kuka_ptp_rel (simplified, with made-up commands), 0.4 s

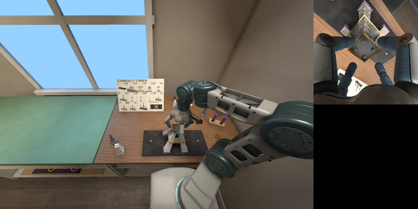R joints 46 -84 -15 125 -1 69 -51, 369 39 227, 1 2 -100, -1 100 2, 72, tips 0 -46 158, 46 0 157, 0 45 157, -45 0 158. Torso joints 579. Base. Head 0 45. Camera 21 162 754, 71 0 -71, 0 -100 0

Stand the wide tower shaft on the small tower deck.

PTP_REL {A1 -10.94, A2 -3.17, A3 3.70, A4 -5.24, A5 0.17, A6 1.46, A7 10.88}
GRIP(46.5)
SET_thumb({thumb_x 0.0, thumb_y 13.7, thumb_z -1.6})
SET_index({index_x -15.8, index_y 0.0, index_z -2.1})
SET_middle({middle_x 0.0, middle_y -15.1, middle_z -1.9})
SET_ring({ring_x 15.8, ring_y 0.0, ring_z -2.0})
